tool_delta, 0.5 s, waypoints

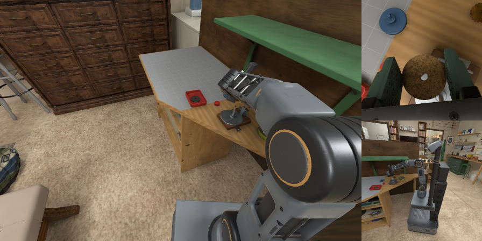R 254 380 520, 45 67 59, 80 -1 -60, 53. Base. Camera 505, 0 73 69, 100 0 0

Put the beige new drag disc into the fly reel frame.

R471519475500500500489
